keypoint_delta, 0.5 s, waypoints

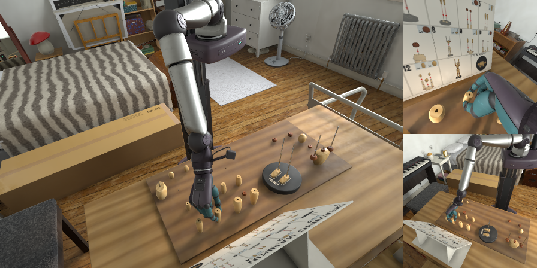R -7 666 398, 33 93 -14, -39 0 -92, 7, tips 15 31 124, 15 62 125, 7 43 69, -10 40 61, -21 40 55. Base. Camera 721, -5 64 76, 100 8 0

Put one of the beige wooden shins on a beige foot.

R502479501497500495502500507t501510497i501490497m500501495r499502496l500501496
